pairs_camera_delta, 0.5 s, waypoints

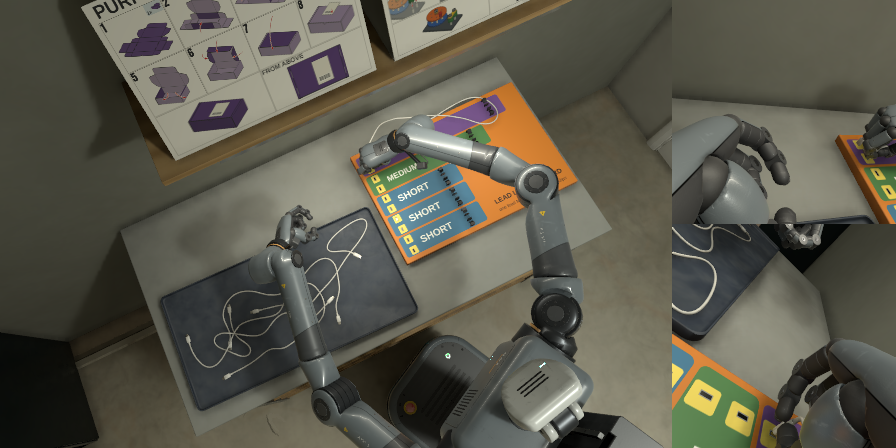R 100 -166 1582, -12 22 97, -96 24 -17, 0, tips 16 37 107, 24 53 109, 6 45 64, -13 42 57. L -62 1 1457, 75 -7 65, 45 78 -44, 9, tips 17 -29 108, 26 -65 109, 6 -44 75, -13 -40 67. Base. Camera 1508, -5 -29 -96

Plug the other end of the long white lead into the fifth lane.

R: position x=+1 y=+0 z=+5 rotation rx=-0.2 ry=+0.3 rz=-0.1 thumb thumb_x=+5 thumb_y=+17 thumb_z=-10 index index_x=-1 index_y=-14 index_z=-10 middle middle_x=+0 middle_y=+0 middle_z=+1 ring ring_x=+0 ring_y=-1 ring_z=+1 | L: position x=+0 y=-1 z=+1 rotation rx=-0.1 ry=+0.0 rz=+0.0 grip=+1 thumb thumb_x=+0 thumb_y=+0 thumb_z=+0 index index_x=+0 index_y=-1 index_z=+0 middle middle_x=+0 middle_y=+0 middle_z=+0 ring ring_x=+0 ring_y=+0 ring_z=+0 | base forward=+0 left=+0 turn_left=+0.0
